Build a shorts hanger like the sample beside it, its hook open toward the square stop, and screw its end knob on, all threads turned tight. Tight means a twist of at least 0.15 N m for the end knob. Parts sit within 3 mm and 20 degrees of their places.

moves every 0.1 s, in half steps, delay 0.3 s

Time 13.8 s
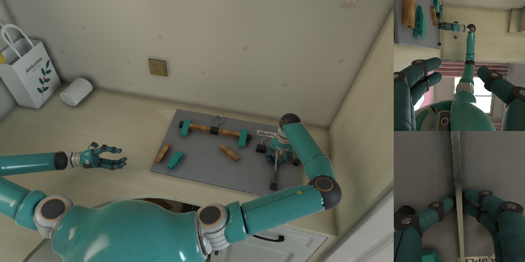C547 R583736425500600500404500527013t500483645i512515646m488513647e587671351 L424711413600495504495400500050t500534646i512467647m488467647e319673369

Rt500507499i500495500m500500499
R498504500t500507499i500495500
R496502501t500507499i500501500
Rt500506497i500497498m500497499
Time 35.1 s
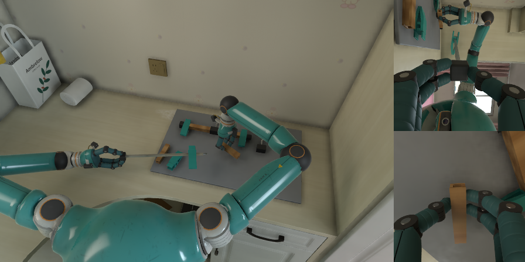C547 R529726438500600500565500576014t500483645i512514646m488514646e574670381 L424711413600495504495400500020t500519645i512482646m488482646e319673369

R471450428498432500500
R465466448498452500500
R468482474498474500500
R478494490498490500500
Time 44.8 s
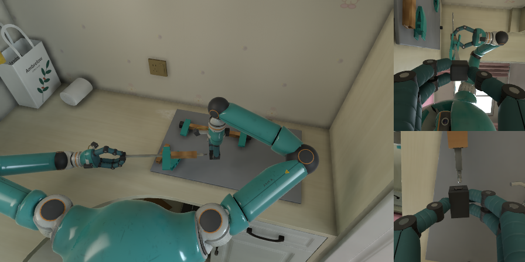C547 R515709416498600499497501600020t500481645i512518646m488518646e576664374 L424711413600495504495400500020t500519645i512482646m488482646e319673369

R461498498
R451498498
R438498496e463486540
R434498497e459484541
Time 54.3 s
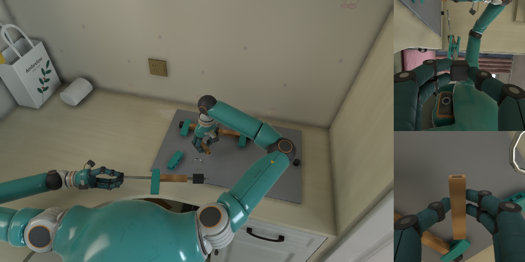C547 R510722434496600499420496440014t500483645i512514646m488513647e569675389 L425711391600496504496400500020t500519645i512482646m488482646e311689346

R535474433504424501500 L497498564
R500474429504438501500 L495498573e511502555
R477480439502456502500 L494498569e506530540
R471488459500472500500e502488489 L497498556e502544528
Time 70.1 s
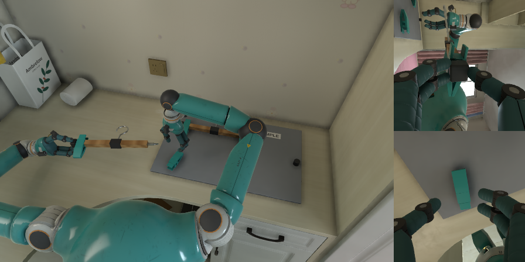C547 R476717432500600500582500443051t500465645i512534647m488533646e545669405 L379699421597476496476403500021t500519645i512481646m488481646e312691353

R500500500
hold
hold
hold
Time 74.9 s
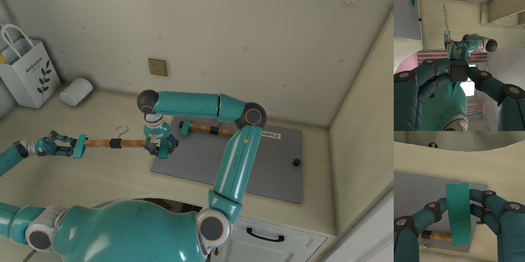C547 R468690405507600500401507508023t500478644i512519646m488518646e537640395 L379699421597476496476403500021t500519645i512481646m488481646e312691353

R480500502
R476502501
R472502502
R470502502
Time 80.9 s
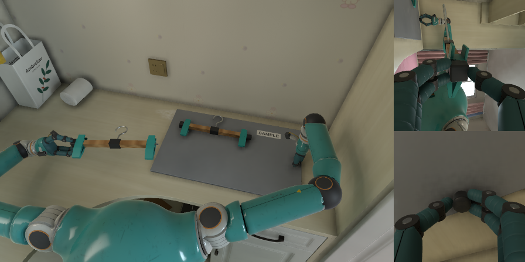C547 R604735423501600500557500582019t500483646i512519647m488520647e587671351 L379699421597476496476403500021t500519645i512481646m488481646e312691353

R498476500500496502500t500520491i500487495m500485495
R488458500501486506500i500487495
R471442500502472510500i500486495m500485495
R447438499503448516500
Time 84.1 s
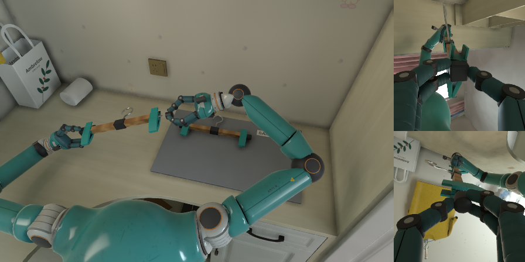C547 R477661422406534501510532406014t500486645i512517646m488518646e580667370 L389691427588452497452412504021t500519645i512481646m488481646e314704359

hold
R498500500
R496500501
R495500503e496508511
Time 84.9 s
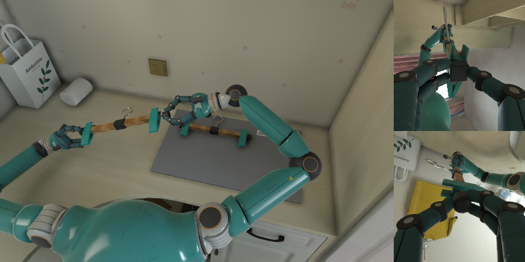C547 R475661422406533501510532406014t500486645i512516646m488518646e579668372 L389690427588452497452412504021t500519645i512481646m488481646e314704359

hold
Re499506504
R498500500
R496500501
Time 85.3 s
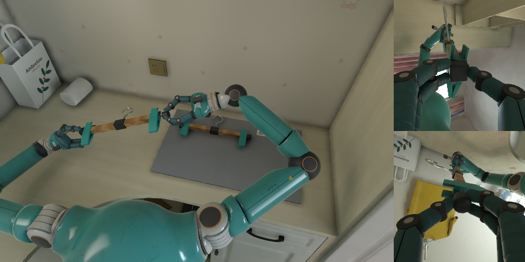C547 R475661422406533501510532406014t500486645i512516646m488518646e579669373 L389690427588452497452412504021t500519645i512481646m488481646e314704359

R494502499e498510509 Lt500474487i500520493
R492504500e497516513
R492502500e496510511
R494500499e496506509
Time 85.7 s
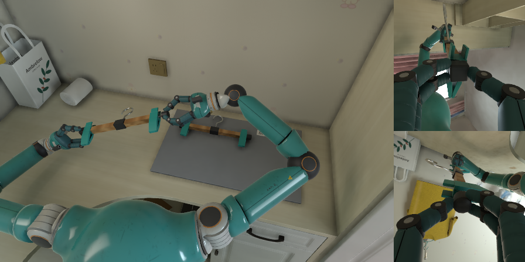C547 R474661422406533501510532406014t500486645i512516646m488518646e579670374 L389690427588452497452412504021t500519645i512481646m488481646e314704359

hold
hold
hold
R500500500
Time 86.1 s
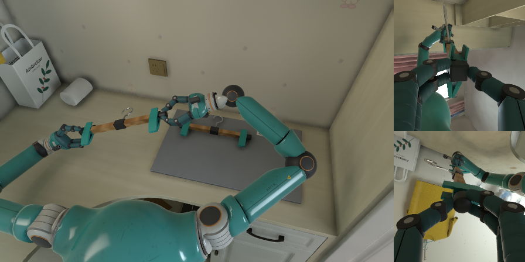C547 R473662422406533501510532406014t500486645i512516646m488518646e578673376 L389690427588452497452412504021t500519645i512481646m488481646e314704359

R498502500e499506504
R494504501e498512509
R492504500e495514513
R492502500e495514513
R494500499496502501500e494510511
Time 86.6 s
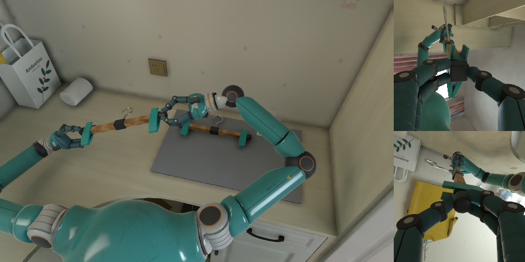C547 R472662422406533501510532406014t500486645i512516646m488518646e578673376 L389690427588452497452412504021t500519645i512481646m488481646e314704359

R498502500476508501500i500485494m500484494e499514506
R498504500449516502500e498524511
R500504500422526506500t500520491i500483493m500483493e500526508
R500506500401532506500t500517492i500485494m500485494e503524504
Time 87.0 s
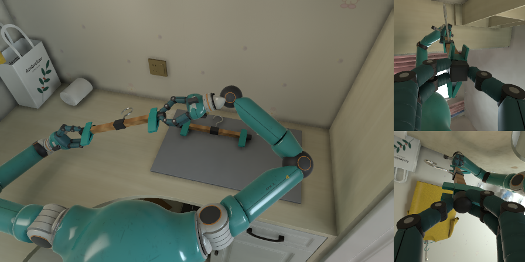C547 R471662422406533502509529405014t500486645i512516646m488518646e577676379 L389691427588452497452412504021t500519645i512481646m488481646e314704359

R500504498393534506500t500516494i500486495e504520499 Le500502500
R499506496391534506500t500517492i500485494
R499504494391536506500t500520491i500483493m500483493
R499504494389536507500t500522489i500482492m500481492
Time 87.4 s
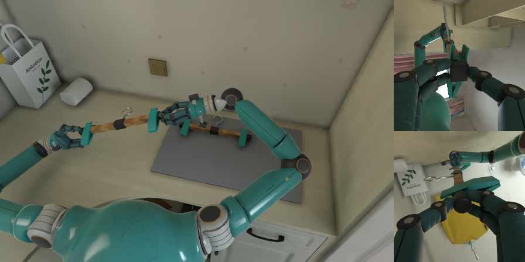C547 R471663423404530502489470405014t500486645i512516646m488518646e577681380 L389691427588452497452412504021t500519645i512481646m488481646e314704359

R499502494391536506500t500523489i500481492m500480492e510466471
R499502496389536507500
R499500494391536506500
R499502494391536506500t500520491i500483493m500482493e505470476
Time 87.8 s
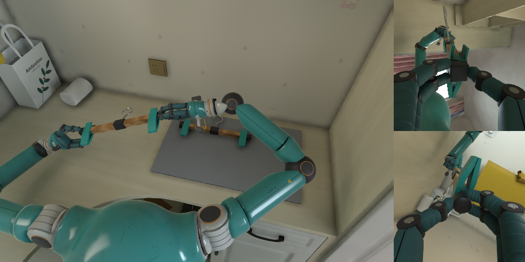C547 R471664422404527505474412462013t500486645i512516646m488518646e579679376 L389691427588452497452412504021t500519645i512481646m488481646e314703359

R497500495391536506500t500519491
R497498496391536506500t500520491
R497498496389536507500t500523489i500481492m500480492
R495496497391536506500
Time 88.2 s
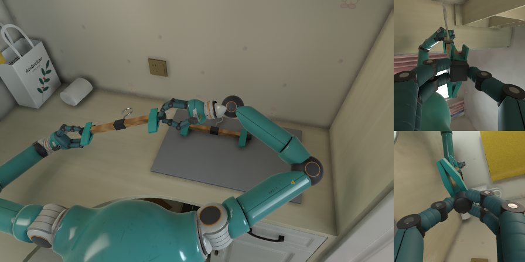C547 R471664421404527510479412543013t500486645i512516646m488518646e581672370 L389690427588452497452412504021t500519645i512481646m488481646e314703359

R495496497391536506500e494472493
R496496499391536506500t500522489
R496494501391538506500
R496496503391538506500
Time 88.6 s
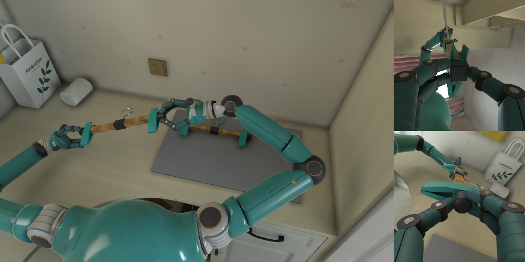C547 R471663420406531512503472596013t500486645i512516646m488518646e581668368 L389691427588452497452412504021t500519645i512481646m488481646e314703359

R496498503391536506500
R496498503391536506500
R497498505391536506500
R497498505391536506500
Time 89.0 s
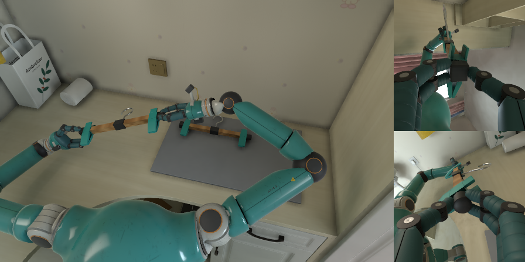C547 R471662420407535511528549582013t500486645i512516646m488518646e580663367 L389691427588452497452412504021t500519645i512481646m488481646e314703359

R499500504391536506500e492498512
R499500504395536505500
R499500504411530504500
R498500502433522504500
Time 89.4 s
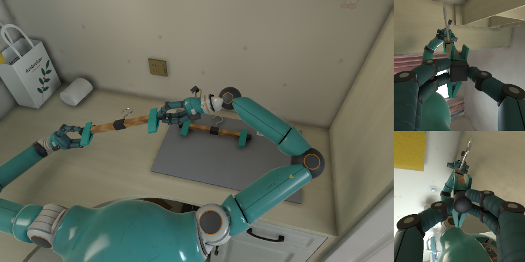C547 R471662421407536507537592513013t500486645i512516646m488518646e578661369 L389691427588452497452412504021t500519645i512481646m488481646e314703359

R498502502462512502500
hold
hold
hold
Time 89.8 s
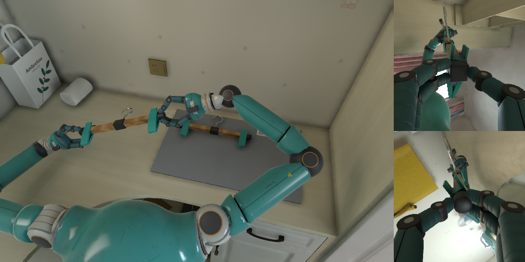C547 R471662422407536504530583453013t500486645i512516646m488518646e577661370 L389691427588452497452412504021t500519645i512481646m488481646e314703359

R498502500490504500500t500512495i500490496m500489496
R498502500480506500500t500499500i500499500m500499500
R498500500486504501500t500499500i500501500m500501500
R498500498500500500500t500498500i500503500m500503500
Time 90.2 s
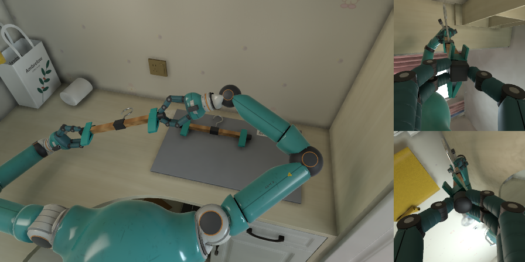C547 R471662422407536503529581450013t500486645i512516646m488518646e577661370 L389691427588452497452412504021t500519645i512481646m488481646e314703359

R498500498526492499500t500497500i500504500m500504500
R500498498553484497500t500490500i500508500m500508500
R501500496579474496500t500490500i500509500m500508500e504504497
R501500494599468494500i500506500m500504500
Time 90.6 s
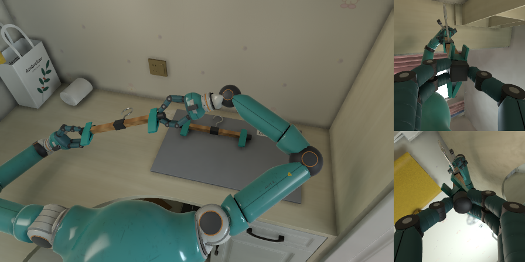C547 R470662422407536503528578445019t500484645i512519646m488520646e577660370 L389691427588452497452412504021t500519645i512481646m488481646e314703359

R501500494611464493500t500497500i500502500m500499500
R501502496613464493500i500499500m500498500
R501502496611464493500e508510490
R501502496611464493500
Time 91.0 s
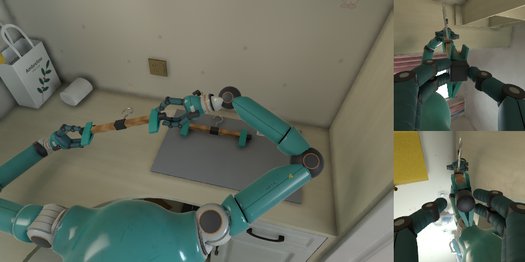C547 R470662421407537507537593507036t500474645i512527646m488527646e578662370 L389690427588452497452412504021t500519645i512481646m488481646e314703360

R501504494611464493500
R504506497611464493500
R504506499611466493500
R502504500611466493500e507516494
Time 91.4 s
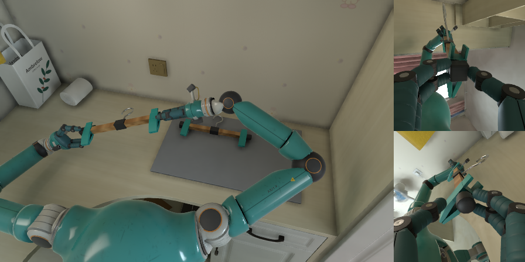C547 R471662420407534512530552580035t500473645i512526646m488525646e580665368 L389690427588452497452412504021t500519645i512481646m488481646e314703360

R502504500613464491500
R502504502613464491500
R503506504611466491500
R503504504611466493500e500524510
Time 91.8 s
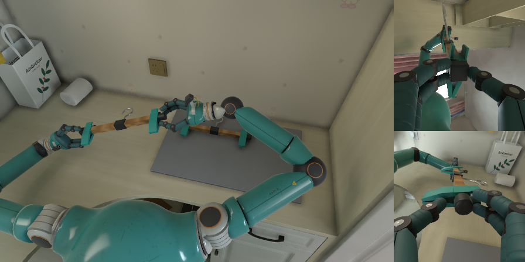C547 R471663420405529514506474596035t500473645i512526646m488525646e581669367 L389690427588452497452412504021t500519645i512481646m488481646e314703360

R501502504613466493500
R501500504613466491500e494562538
R501500504613466491500
R504500507613466491500
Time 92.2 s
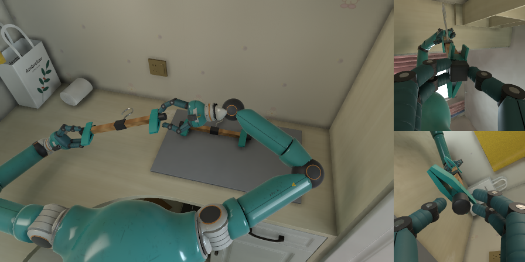C547 R472664421404525512483412545035t500473645i512526646m488525646e582674369 L389690427588452497452412504021t500519645i512481646m488481646e314703360

R501498504613466491500e479546537
R500498502613466491500
R500496502611468491500e473536536
R498496502610468489500
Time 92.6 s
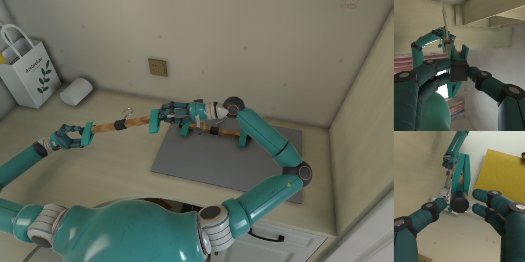C547 R472664421403524508475412461035t500473645i512526646m488525646e579687377 L389690427588452497452412504021t500519645i512481646m488481646e314703360

R498494500612468489500e470528535
R498494500613468491500
R500496498613468491500e471522528
R500496498608468490500
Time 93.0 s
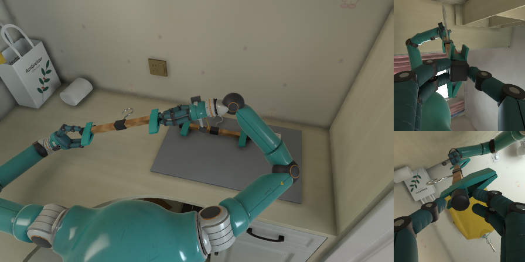C547 R472663422404527505487472405035t500473645i512526646m488525646e574696385 L389690427588452497452412504021t500519645i512481646m488481646e314703360

R500496498592474491500
R500498498568480494500e482508514
R500500498536490497500
R500500498514496497500
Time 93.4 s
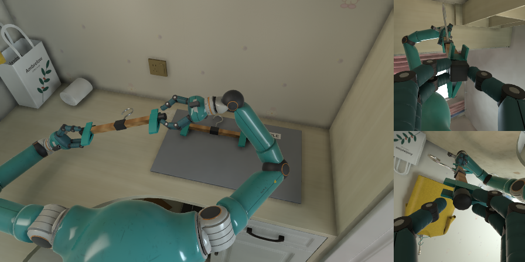C547 R472662422405531505511550414035t500473645i512526646m488525646e568701391 L389690427588452497452412504021t500519645i512481646m488481646e314703360

hold
hold
R500502498507498503500t500504500i500497500m500496500
R500506498515496503500t500505500i500496500
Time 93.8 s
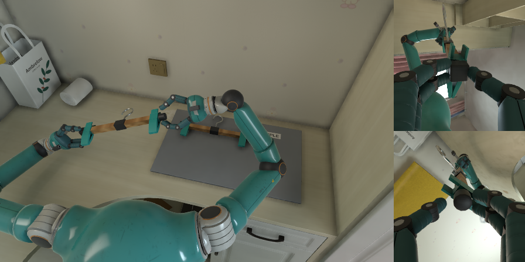C547 R472663422406532506518568429035t500473645i512526646m488525646e565703393 L389690427588452497452412504021t500519645i512481646m488481646e314703360

R500506500521494502500t500505500i500496500m500496500
R500502500522492499500t500505500i500496500m500496500
R500500500516496499500t500505500i500496500m500496500
R500500500502500500500t500505500i500496500m500496500
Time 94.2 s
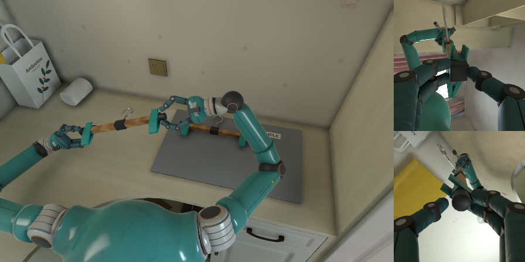C547 R471663421405531507519573435028t500477645i512523646m488522646e565704393 L389690427588452497452412504021t500519645i512481646m488481646e314703360

R498500500476508501500t500505500i500496500m500496500
R498500500447516503500t500502500i500496500m500496500e518484488
R498500500419526504500i500500501m500500501
R498502500399532507500t500510496i500494498m500493498 L502498500
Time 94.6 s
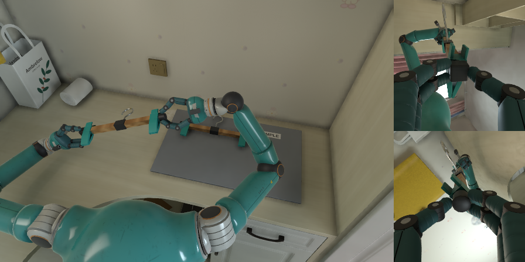C547 R471663421405531507520577440019t500482645i512519646m488518646e564706394 L389690427588452497452412504021t500519645i512481646m488481646e314703360

R500502500389536507500t500519491i500487495m500486494e531466473
R500502500387536507500t500525487i500481492m500481491
R500502498387536507500e528456470
R500502498387536507500t500518492i500486495m500486495
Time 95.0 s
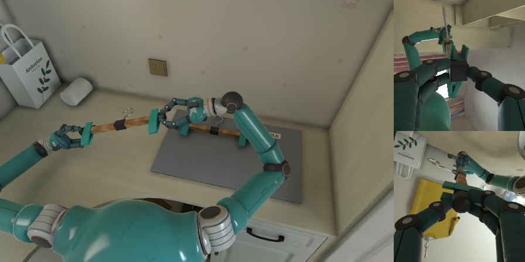C547 R471664422405530507502526404016t500484645i512518646m488517647e568701391 L389690427588452497452412504021t500519645i512481646m488481646e314703360

R500502500387536507500t500518492m500485495
R500502500387536507500t500516493i500487496m500487495e519458474
R500500498387536505500t500517492i500486495m500486494
R500500498387536505500t500516493i500487496m500487495
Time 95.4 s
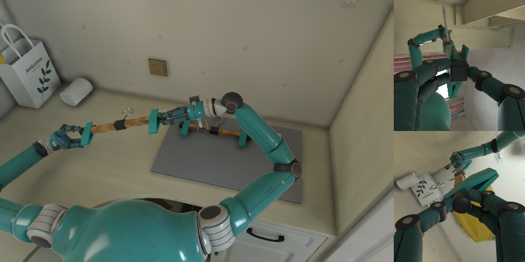C547 R471664421405531507477447419014t500485645i512517646m488516646e575692384 L389690427588452497452412504021t500519645i512481646m488481646e314703360

R500500498387536507500t500519491i500485494m500485494e512464479
R500500498387538507500t500518492i500486495m500486495
R500500498387538505500
R500502498387536505500t500520491i500485494m500484494e505468483
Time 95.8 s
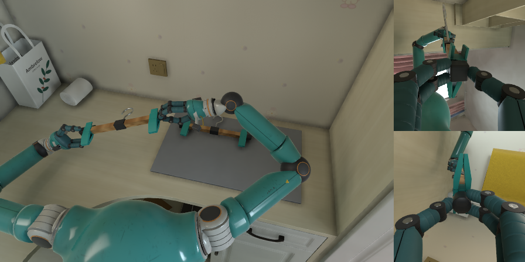C547 R471664421405531507469405492014t500485645i512517646m488516646e578684379 L389690427588452497452412504021t500519645i512481646m488481646e314703360

R500498498387536507500t500522489i500483493m500482493
R500498498387536507500t500523488i500482493m500481492
R500498498387536507500t500521490i500484494m500483493
R498500500387536507500t500523488i500482493m500481492e498474490
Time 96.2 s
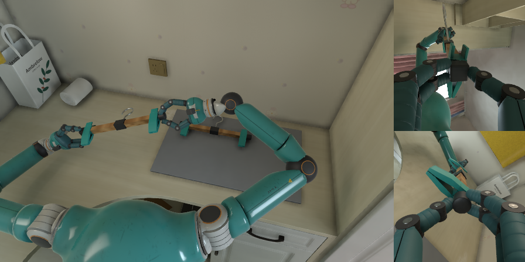C547 R471664421405531507483433572014t500485645i512517646m488516646e580677375 L389691427588452497452412504021t500519645i512481646m488481646e314703360

R498498500387536505500
R498498500387536507500
R500498500387536507500t500518492i500486495m500485494
R500500500389536507500e501480487
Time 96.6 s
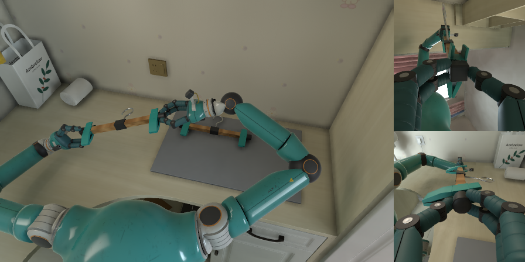C547 R471664421405531507510509599014t500485645i512517646m488516646e580672372 L389691427588452497452412504021t500519645i512481646m488481646e314703360

R498500500387536505500t500516493i500488496m500487495
R498500500387536507500t500517492i500487495m500486494
R500500502387536507500t500520491i500485494m500484494
R500500500389536507500t500516493i500487496m500487495
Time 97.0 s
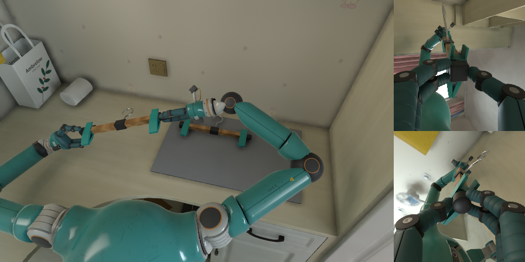C547 R471664421405531507529578555014t500485645i512517646m488516646e580668370 L389690427588452497452412504021t500519645i512481646m488481646e314703360

R500500500407530505500t500517492i500486495m500486494
R498500500431522504500t500516493i500487496m500487495e499486494
R498500500462512502500
hold
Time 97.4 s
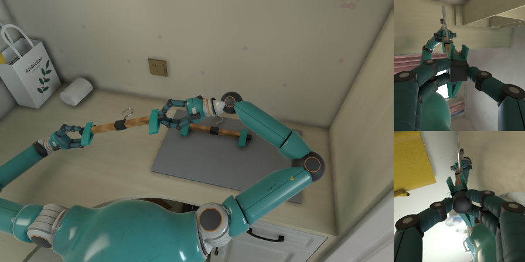C547 R471664421405530507528592473014t500485645i512517646m488516646e580665369 L389691427588452497452412504021t500519645i512481646m488481646e314703360

R500502500498500500500
R500500500
R500500500498502500500t500512495i500490496m500490496
R500500500490504500500t500504499i500497499m500496499
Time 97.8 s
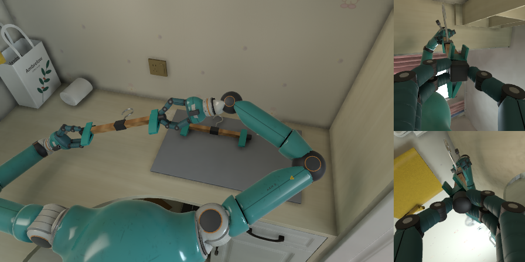C547 R471664421405531507523584450014t500485645i512517646m488516646e579663368 L389691427588452497452412504021t500519645i512481646m488481646e314703360

R500500500482506502500t500499500i500501500m500501500
R498500500486504501500t500498500i500502500m500502500
R498500500498500500500t500497500i500503500m500503500
R500500498524492499500t500496500i500504500m500504500
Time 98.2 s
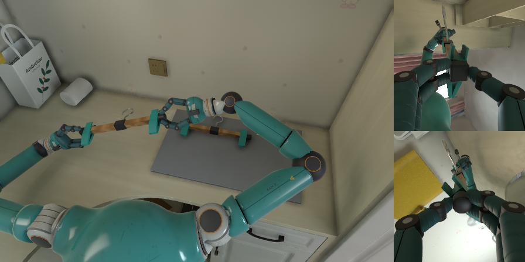C547 R471664421405531507522581446016t500484645i512518646m488517646e579663368 L389690427588452497452412504021t500519645i512481646m488481646e314703360

R500500498551484498500t500491500i500508500m500508500
R500500498579474496500i500505500m500506500
R500500498601468493500t500495500e500532518
R502500500609466494500e501544522
